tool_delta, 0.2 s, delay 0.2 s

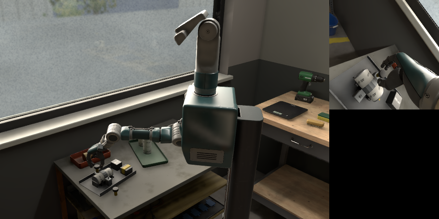R -329 897 1369, 1 100 2, -94 1 33, 35, tips 15 22 124, 24 72 126, 7 72 125, -10 40 65, -22 40 58. Base. Camera 1800, 0 39 92, 100 -1 0

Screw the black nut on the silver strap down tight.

R497502500499500416499t500500500i500501500m500500500r500500501l501499502 B500500500
